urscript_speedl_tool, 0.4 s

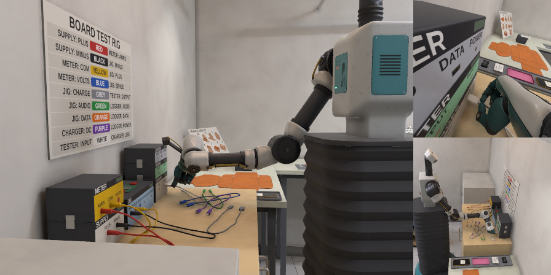R -131 299 1313, -43 90 6, 13 0 99, 0, tips 17 38 106, 19 52 108, 7 45 62, -10 42 56, -22 41 51. Base. Camera 1198, 0 8 100, 100 1 0

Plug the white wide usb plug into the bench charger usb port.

speedl(in_tool([0.013, -0.001, -0.013, 0.00, 0.00, 0.00]), a=5)
rq_move(255)
set_thumb([0.000, 0.000, 0.000])
set_index([0.000, 0.000, 0.000])
set_middle([0.000, 0.000, 0.000])
set_ring([0.000, 0.000, 0.000])
set_little([0.000, 0.000, 0.000])
set_base([0.000, 0.000, 0.000])
